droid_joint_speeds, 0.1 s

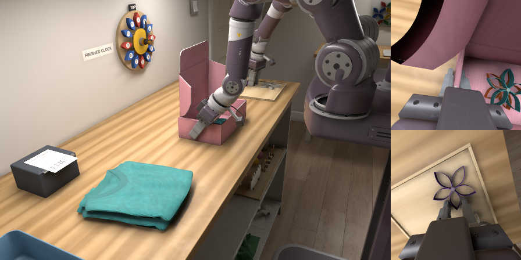R joints 40 59 9 71 6 33 -30, 474 -520 20, 14 -4 -99, -26 -97 0, 29. L joints -18 27 46 100 27 -29 -11, 477 106 30, 58 5 -82, 0 -100 -6, 15. Torso joints 736. Base. Camera 46 940 492, 41 -80 -43, -89 -45 -3

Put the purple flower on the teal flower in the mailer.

[-0.04, -0.03, 0.02, 0.03, -0.12, -0.09, 0.13, 0.72, 0.00, 0.00, 0.00, 0.00, 0.00, 0.00, 0.00, 0.86, 0.000, 0.000, 0.000, 0.00]
